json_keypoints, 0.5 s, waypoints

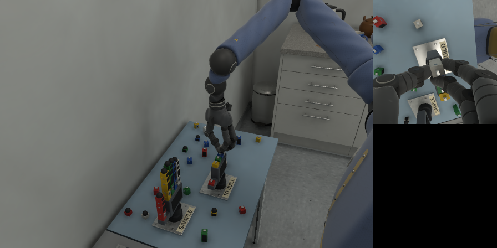R 602 -128 176, -10 2 -99, -98 18 11, 4, tips 0 -15 174, 15 20 178, -15 3 174. Base. Camera 176 768 941, 45 -70 -55, -85 -52 -4
{"arm": {"points": [614.7, -130.2, 295.1, 613.9, -130.3, 174.5, 590.4, -125.9, 177.0], "thumb": [0.0, -15.1, 174.0], "index": [15.2, 20.1, 177.6], "middle": [-15.2, 2.8, 173.7]}, "base": [0.0, 0.0, 0.000]}

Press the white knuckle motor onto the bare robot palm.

{"arm": {"points": [614.4, -130.7, 290.3, 611.6, -131.0, 169.9, 592.0, -127.3, 172.0], "thumb": [0.0, 16.3, 156.4], "index": [15.2, -12.5, 163.7], "middle": [-15.2, -16.7, 162.9]}, "base": [0.1, 0.0, 0.000]}
